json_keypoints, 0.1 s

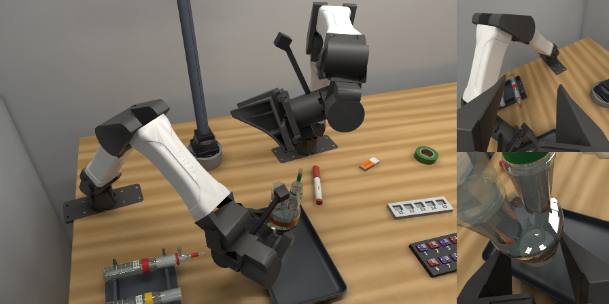R 344 62 85, -34 71 -61, 90 44 1, 69. L 251 -1 346, -32 -85 -41, -77 49 -41, 75. Camera 788 -235 751, -70 27 -66, 36 93 0
{"right": {"points": [385.1, -23.8, 159.0, 304.3, 41.9, 84.7, 384.4, 81.2, 85.8]}, "left": {"points": [289.8, 101.4, 394.5, 214.2, 22.0, 326.5, 287.6, -24.2, 364.9]}}

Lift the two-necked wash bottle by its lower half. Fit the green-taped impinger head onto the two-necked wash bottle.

{"right": {"points": [395.1, -10.4, 148.2, 315.9, 56.8, 76.2, 386.3, 93.0, 76.1]}, "left": {"points": [290.1, 101.3, 394.6, 214.5, 21.8, 326.6, 287.8, -24.3, 365.0]}}
